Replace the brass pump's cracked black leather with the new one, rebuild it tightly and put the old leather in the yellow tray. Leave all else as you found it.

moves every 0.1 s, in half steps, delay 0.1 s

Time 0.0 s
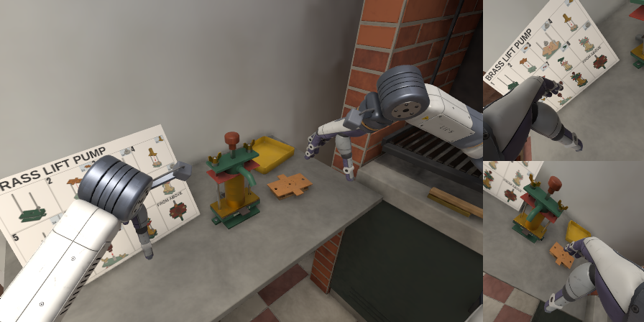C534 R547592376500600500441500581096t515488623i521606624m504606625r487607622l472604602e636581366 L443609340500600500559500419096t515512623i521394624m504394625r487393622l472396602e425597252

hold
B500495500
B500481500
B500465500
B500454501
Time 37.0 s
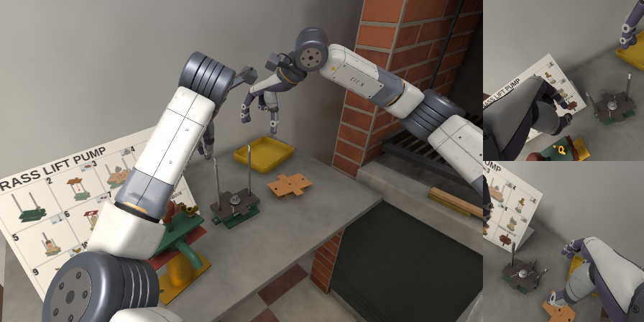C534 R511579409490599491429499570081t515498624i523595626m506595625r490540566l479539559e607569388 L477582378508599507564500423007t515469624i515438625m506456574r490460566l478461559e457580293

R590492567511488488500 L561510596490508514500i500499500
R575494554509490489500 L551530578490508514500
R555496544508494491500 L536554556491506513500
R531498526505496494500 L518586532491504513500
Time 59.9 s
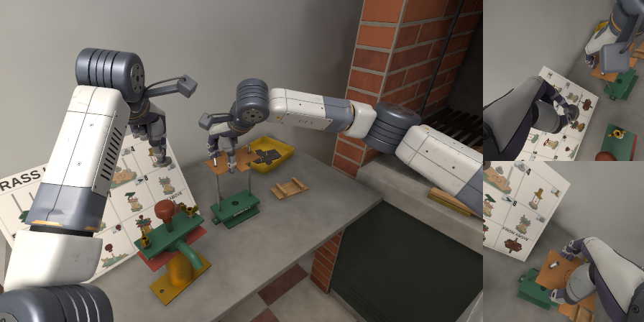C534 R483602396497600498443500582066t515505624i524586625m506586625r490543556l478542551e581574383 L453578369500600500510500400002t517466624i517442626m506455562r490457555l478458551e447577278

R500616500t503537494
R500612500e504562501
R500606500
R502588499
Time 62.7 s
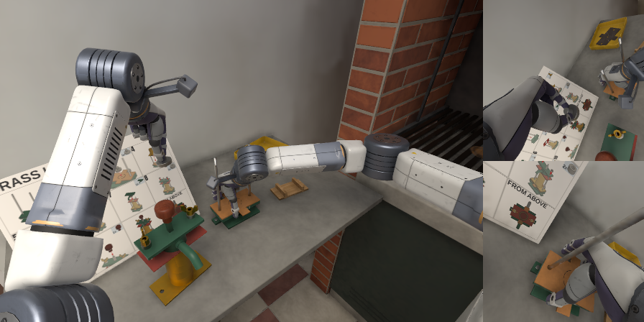C534 R483640396497600498443500582084t515497624i524597625m506596625r490540565l478540559e583592383 L453578369500600500510500400002t517466624i517442626m506455562r490457555l478458551e447577278

R502410499498500501500l501499501
R502392499
R502386499499500502500
R502380499
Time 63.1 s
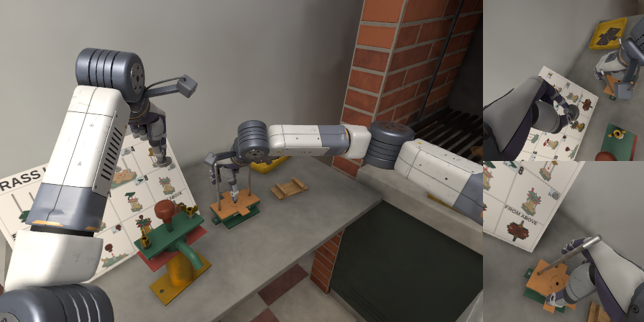C534 R483622396496600497443500582084t515497624i524597625m506596625r490540566l479539560e583584384 L453578369500600500510500400002t517466624i517442626m506455562r490457555l478458551e447577278

R502380499499498502500
R502380499
R502384501e486446490
R505390503498500501500e488454489
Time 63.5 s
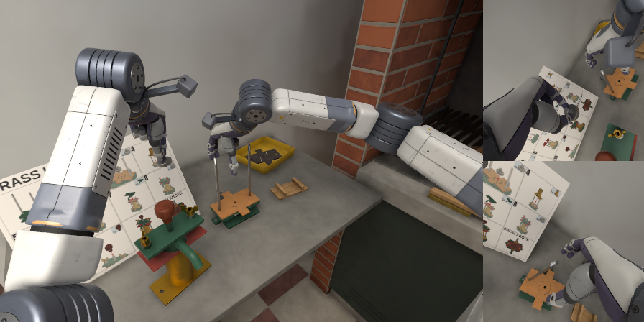C534 R484600396495600497442500581084t515497624i524597625m506596625r490540566l479539560e582573383 L453578369500600500510500400002t517466624i517442626m506455562r490457555l478458551e447577278

R515406508498498501500e502458493
R536430520500494500500e522472504
R557454535502490499500e548484514 L502500501
R580476549501488498500 L517500514500494500500
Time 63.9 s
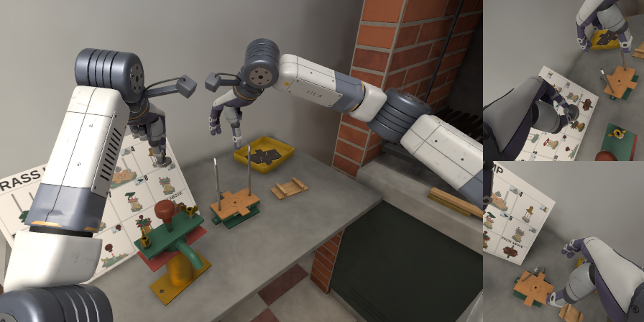C534 R488583398495600496440500580084t515497624i524597625m506596625r490540566l479539560e582565382 L453578369500600500510500400002t517466624i517442626m506455562r490457555l478458551e447577278

R593486557501486498500 L534500527500488500500
R600492561503484497500 L556502546500478500500
R603494563503484497500 L573502559501472502500
R603492563503484497500 L586504570501466502500
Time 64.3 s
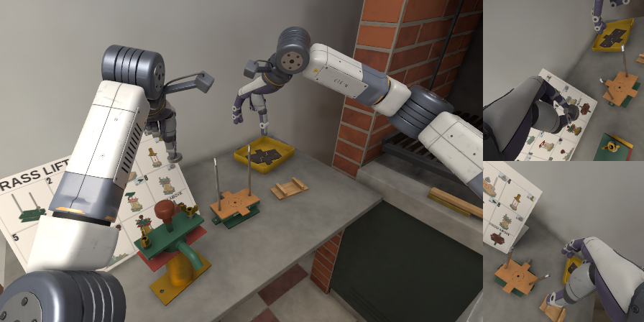C534 R502580407496600497434500575084t515497624i524597625m506596625r490540566l479539560e597566386 L458578373500600500517500401002t517466624i517442626m506455562r490457555l478458551e449576282

R602492561501484498500 L589502573499464502500
R595494557501486498500 L592504574498464501500
R587494553501488498500 L592504574501464502500e581466573
R567496540503490497500 L586510568501466502500
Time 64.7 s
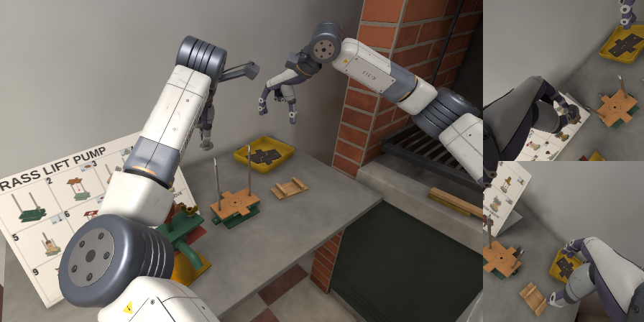C534 R522579419498600499426499568084t515497624i524597625m506596625r490540566l479539560e613568388 L474579387499600499539499408002t516466624i517442626m506455562r490457555l478458551e461572296

R547496530501492498500 L573516559499470504500t499487496i502516494
R523496514 L553538544497478505500
R508500506 L534562527496486507500
L515592514495494510500
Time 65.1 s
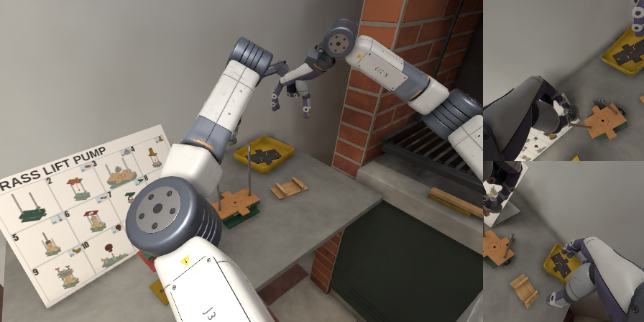C534 R532578426499600500423500564084t515497624i524597625m506596625r490540566l479539560e620569388 L489584399497600498557500418002t515466624i518443626m506455562r490457555l478458551e475568308

L506608505493498512500
L502618501493500511500
L502616501494500508500t503486496i501515494e493556496
L501616502e492558494
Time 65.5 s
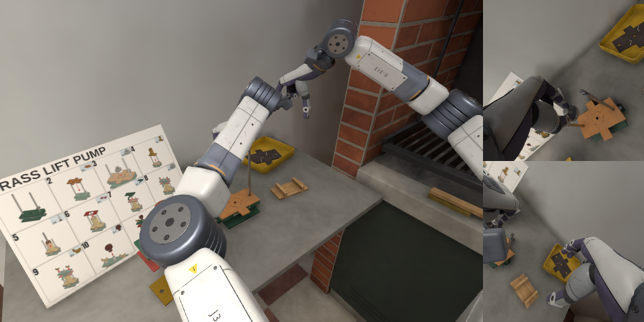C534 R532578426500600500423500564084t515497624i524597625m506596625r490540566l479539560e620569388 L490604400490599493558500419002t514466624i518443626m506455562r490457555l478458551e477578310

L500610500e491556492
L499596498e493554492
R500500500 L500578500e496540493
L500558500
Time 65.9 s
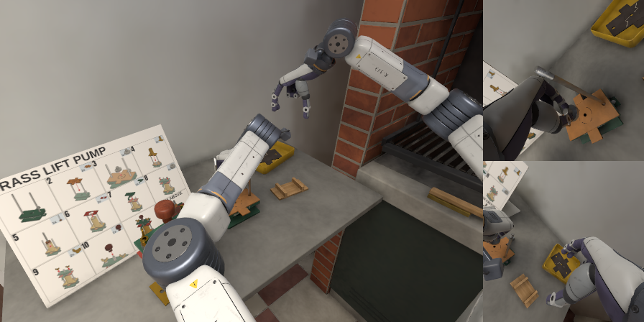C534 R532578426500600500423500564084t515497624i524597625m506596625r490540566l479539560e620569388 L490624400489599492558500419002t515467625i517443626m506455562r490457555l478458551e476589309

L500544500
L500524500
L500510500
hold
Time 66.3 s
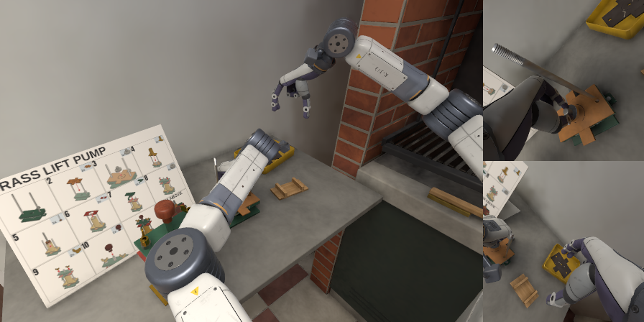C534 R532578426500600500423500564084t515497624i524597625m506596625r490540566l479539560e620569388 L490632400489599492558500419002t515467625i517443626m506455562r490457555l478458551e475593308

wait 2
L500506500
L499512502
L499516502
L501516502
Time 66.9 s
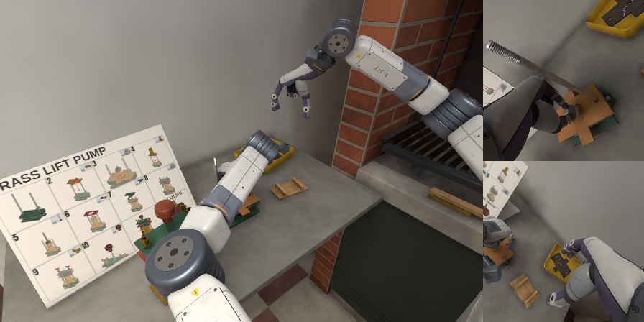C534 R532578426500600500423500564084t515497624i524597625m506596625r490540566l479539560e620569388 L490633400489599492558500419002t515467625i517443626m506455562r490457555l478458551e475594308

L500514500
L500514500
hold
hold
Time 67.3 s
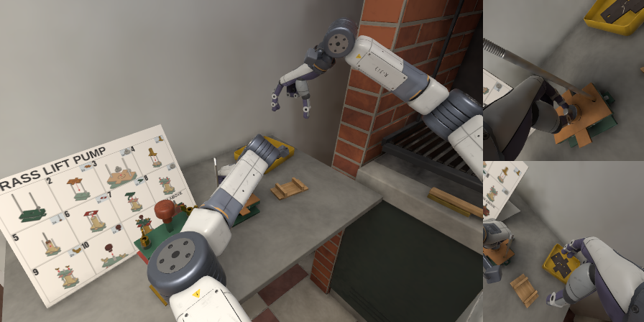C534 R532578426500600500423500564084t515497624i524597625m506596625r490540566l479539560e620569388 L490636401489599492558500419002t515467625i517443626m506455562r490457555l478458551e476595308

L502500499
hold
hold
Lt503485495i502514495
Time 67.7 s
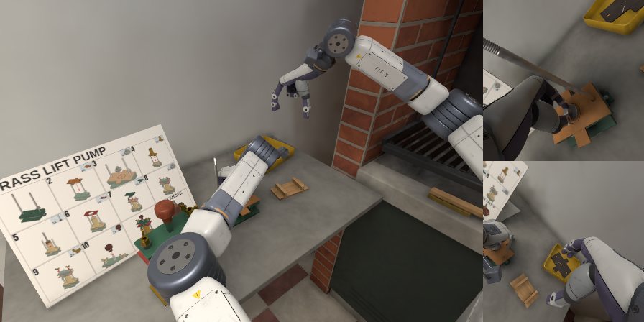C534 R532578426500600500423500564084t515497624i524597625m506596625r490540566l479539560e620569388 L490636401489599492558500419002t515467625i517443626m506455562r490457555l478458551e476596308

hold
L500502500
hold
hold
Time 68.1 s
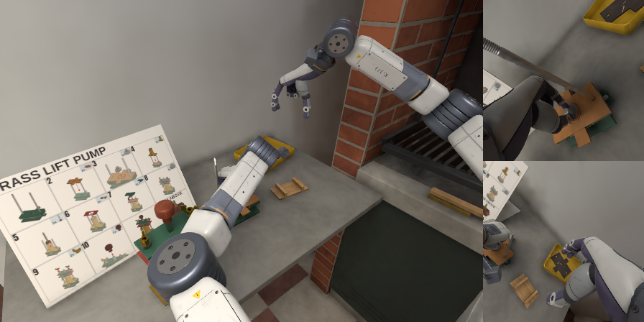C534 R532578426500600500423500564084t515497624i524597625m506596625r490540566l479539560e620569388 L490636400489599492558500419002t517466624i517443626m506455562r490457555l478458551e476596308

Lt501493498i501507497
Lt500501500i500501500
Lt500502500i500498500
Lt500504500i500496500
Lt500510500i499489500m500500502r500501502l500501501
Lt499521499i499477499m500503504r500502506l501503503
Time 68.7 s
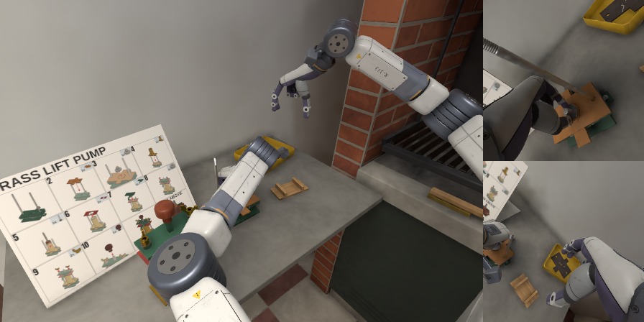C534 R532578426500600500423500564084t515497624i524597625m506596625r490540566l479539560e620569388 L490637401489599492558500419008t516470625i516439626m506455563r490457555l478458551e476596308

Lt499529500i499470500m500501507r500501504l500501504
Lt499524500i499474500m500500506r500503504l500501503
Lm500500506r500501505l500499504
Li500495499m500500505l501501504
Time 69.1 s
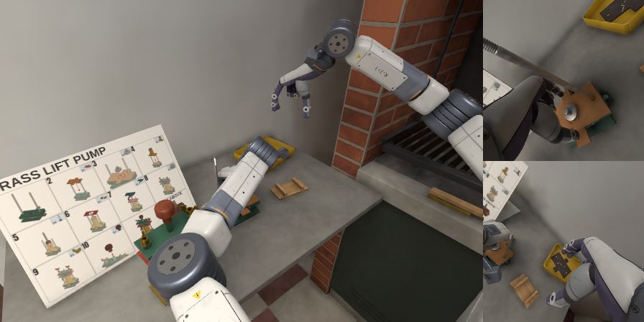C534 R532578426500600500423500564084t515497624i524597625m506596625r490540566l479539560e620569388 L490637401489599492558500419053t515500625i515406626m506457570r490460561l478460555e476596308

Lr500499503l501501504
Lr500500502
hold
hold
L500490500
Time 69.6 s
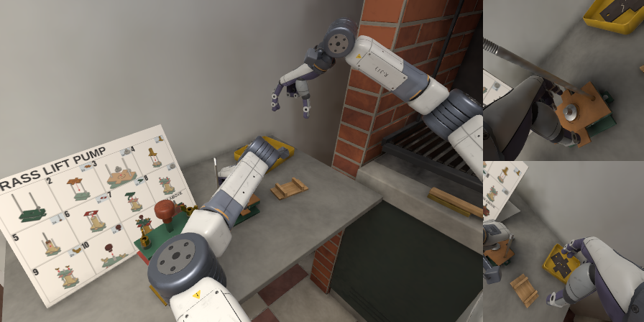C534 R532578426500600500423500564084t515497624i524597625m506596625r490540566l479539560e620569388 L490637401489599492558500419057t515502625i515404625m506457574r490460566l479461559e476596308

L500470500
L500442500
L500416500
L502396499e500440506
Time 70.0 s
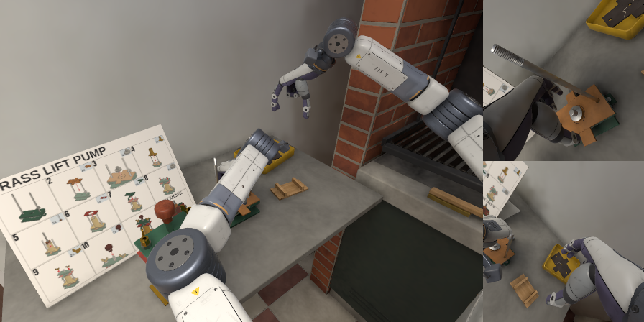C534 R532578426500600500423500564084t515497624i524597625m506596625r490540566l479539560e620569388 L490630401489599492558500419057t515502625i515404625m506457574r490460566l479461560e476594308

L501384498
L501380498499500498500
L499378498503500495500
L497380497506500492500
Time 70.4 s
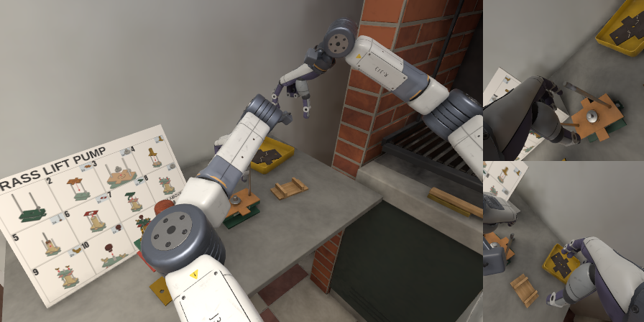C534 R532578426500600500423500564084t515497624i524597625m506596625r490540566l479539560e620569388 L490611400489599492558500419057t515502625i515404625m506457574r490460566l479461560e476582310

L494384495509500489500
L489400485509500487500
L477422467509498487500e464470471
L462452445510496486500
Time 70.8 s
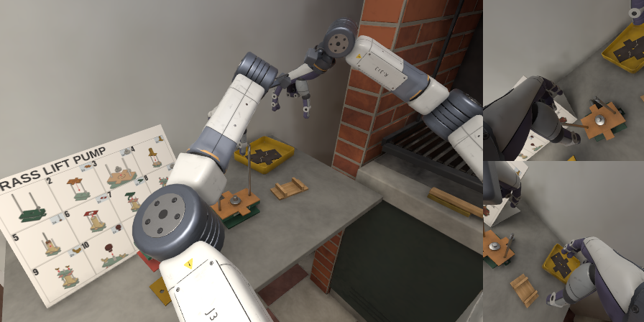C534 R532578426500600500423500564084t515497624i524597625m506596625r490540566l479539560e620569388 L489588399497600498558500419057t515502625i515404625m506457574r490460566l479461560e476572309

L447472422512492486500e412504433
R491500492 L435490405512490486500e400514414
R475502480497502503500 L433498397512490486500e404520404
R453502464494506506500 L432502395512490484500e413528401
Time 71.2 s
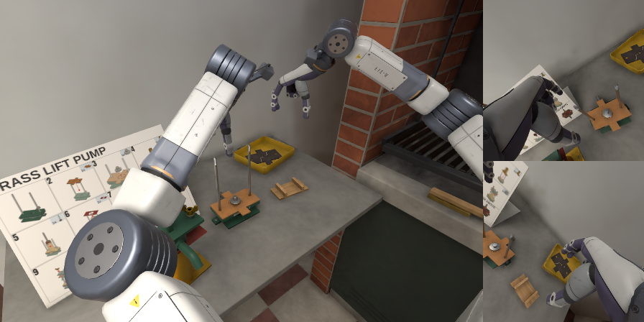C534 R531578425500600500423500564084t515497624i524597625m506596625r490540566l479539560e620569388 L480582384505600506562502422057t515502625i515404625m506457574r490460566l479461560e462572297

R430504448490508509500 L432502395512490484500
R414506437491510511500 L430500396510490484500
R405508429489512512500 L430500394510492484500
R404506427488512514500 L432498395512492484500
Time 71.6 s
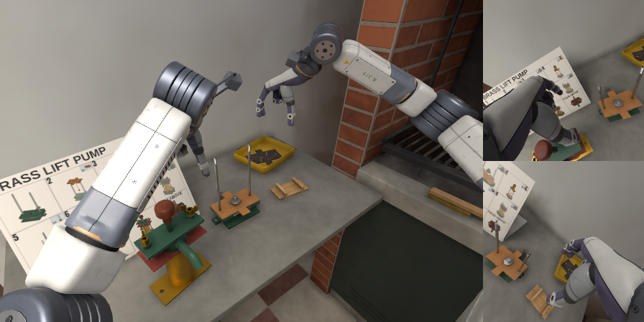C534 R518579415493600494427499568084t515497624i524597625m506596625r490540566l479539560e613569388 L468582365514598515568502426057t515502625i515404625m506457574r490460566l479461560e447578278

R404506427488512514500 L434500395512490484500
R404508425488512514500 L433508397514492483500
R404508425488512514500 L432520400518496478500
R402508426488512514500 L435540411523502472500
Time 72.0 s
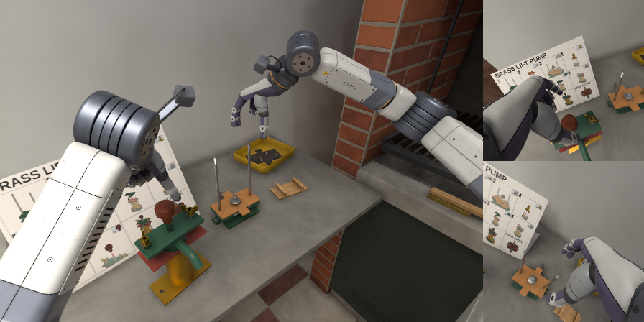C534 R499580400484598487433499574084t515497624i524597625m506596625r490540566l479539560e601569387 L456583345523594525572501430057t515502625i515404625m506457574r490460566l479461560e438585256

R402508427488512514500 L442558426527506466500
R408514424486510515500 L451570442529510466500
R417526421481508520500 L456574453531512465500
R437542419477504528500 L465568462530512468500
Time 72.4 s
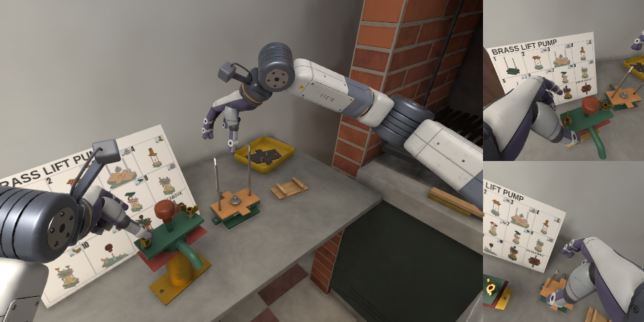C534 R481582385474594480438500579084t515497624i524597625m506596625r490540566l479539560e587570384 L446593332543581539568499427057t515502625i515404625m506457574r490460566l479461560e438596227

R462558424473498534500 L473556473523510474500
R485572429469492537500 L483536484516506485500
R499578435467488537500 L492518494
R506572444471488534500 L498506499503500497500
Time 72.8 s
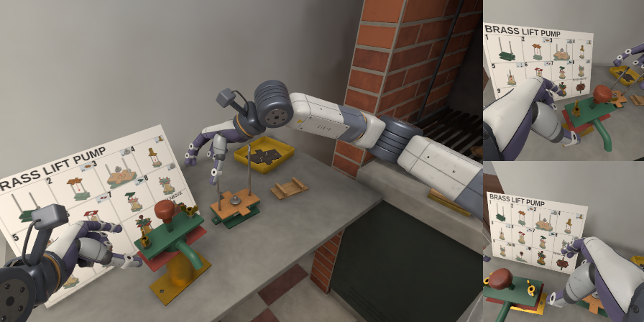C534 R473593370455581463437501578084t515497624i524597625m506596625r490540566l479539560e586582385 L442602327557568547564500423057t515502625i515404625m506457574r490460566l479461560e443598209

R505554456479490527500 L500500500
R504536472487494519500
hold
R501504496497498503500
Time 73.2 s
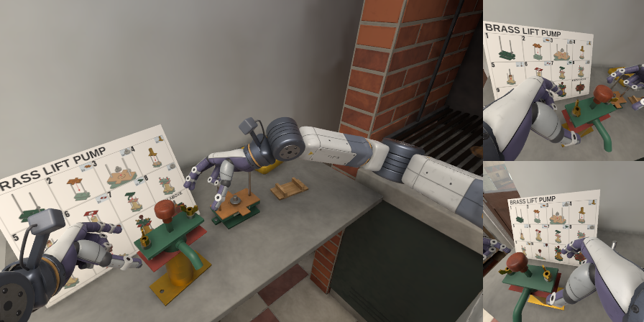C534 R474602362446568451433500574084t515497624i524597625m506596625r490540566l479539560e593597385 L442602327557567548564500423057t515502625i515404625m506457574r490460566l479461560e443598208

hold
hold
hold
Lt500501500i501499500m500500504r500500501
Lt500504500i503495500m499497521r500502512l501501504
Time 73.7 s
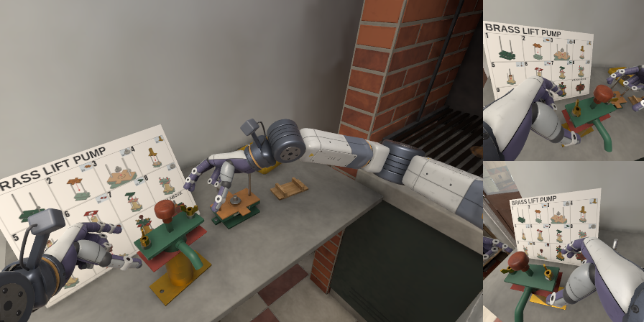C534 R474602362445567450432500573084t515497624i524597625m506596625r490540566l479539560e594598385 L442602327557567548564500423057t515502625i515404625m506457574r490460566l479461560e443598208

Lt500507499i505492499m498475542r498489540l501499526
Lt500508499i505493499m498451543r497455553l497476546
Lm499443526r497439540l491442538
Lm500467508r499452514l491441516
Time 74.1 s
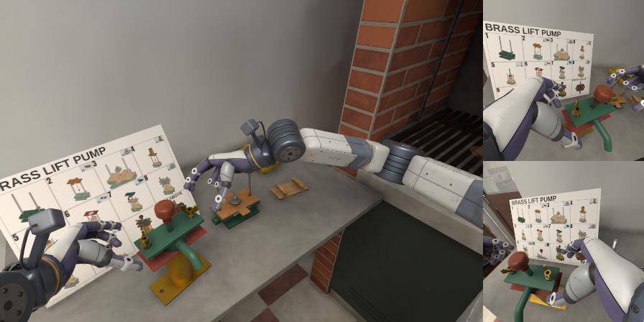C534 R474602362445567450432500573084t515497624i524597625m506596625r490540566l479539560e594598385 L442602327557567548564500423080t515509624i520396624m504433617r488448609l479459589e443598208

Lm500482500r500474499l497465498
Lr500488498l501487495
Ll501493496
hold
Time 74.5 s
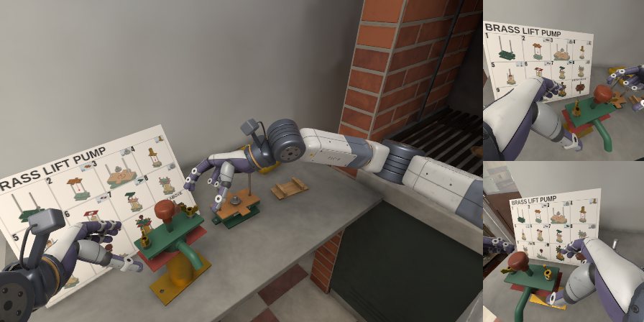C534 R474602362446567450432500573084t515497624i524597625m506596625r490540566l479539560e594598385 L442602327557567548564500423096t515512623i521394624m504394625r487394622l472400605e443598208

Rt500498500i499503500m500501500r500499505l500500501
Rt500494500i498506500m499505500r499502527l501498514
Rt500492499i498508499m498508500r496528550l499510538
Rt500494499i498505499m498508500r496557548l493542546
Rt500497499r498557526l491562527
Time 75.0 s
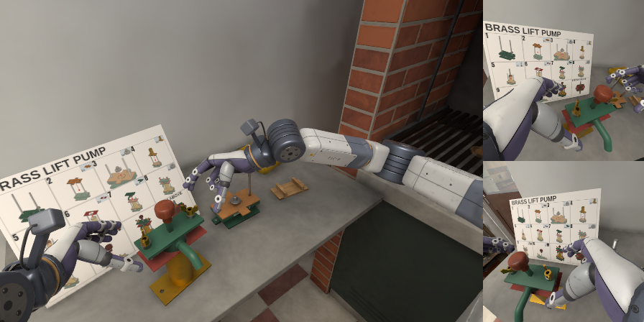C534 R474602362446567450432500573093t515492624i523602625m506600625r490539585l480536570e594598385 L442602327557567548564500423096t515512623i521394624m504394625r487393622l472399604e443598208

Rr501533506l495549504
Rr501517498l499525493
Rr500509498l501510495
Rr500506498
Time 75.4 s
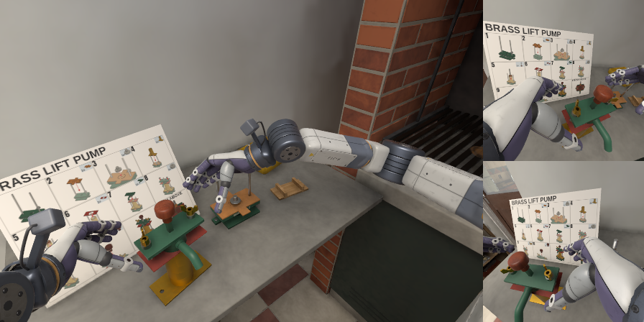C534 R474602362446567450432500573096t515488623i521606624m504606625r487599624l472597606e594598385 L442602327557567548564500423096t515512623i521394624m504394625r487393622l472398604e443598208

hold
hold
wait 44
Le502518508
Re499506498 Le503536518
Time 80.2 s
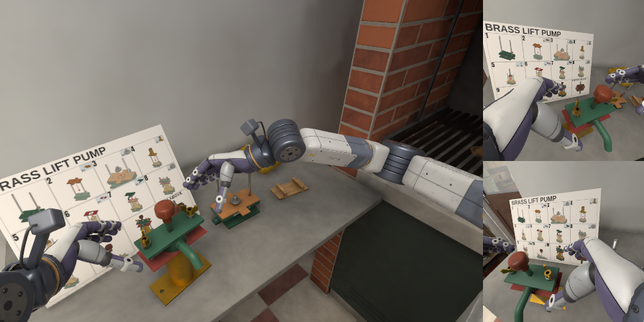C534 R474602362446567450432500573096t515488623i521606624m504606625r487607622l472604602e594598385 L442602327557567548564500423096t515512623i521394624m504394625r487393622l472398604e443598208

Le507552523
Le509558529
L501500502e511562534
R500502500 Le512562538
